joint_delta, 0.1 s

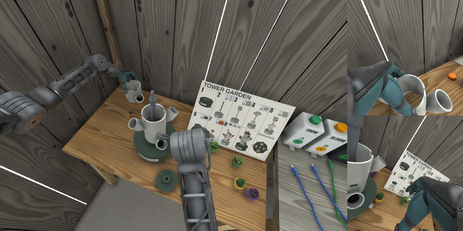R joints 13 14 -34 118 -3 -91 37, 479 -84 251, 0 0 -100, 100 0 0, 96, tips 15 -12 123, 21 106 124, 4 106 125, -13 107 122. L joints 33 27 -9 53 53 -52 -7, 677 387 152, 3 -36 -93, -100 -8 0, 93, tips 15 7 124, 21 -101 125, 4 -101 125, -13 -95 122. Torso joints 491. Base. Camera 202 -142 779, 54 28 -79, 52 -85 5

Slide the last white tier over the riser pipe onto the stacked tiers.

L485514500605481438579485t501470503i499519503m500510500r501504501 B500500500
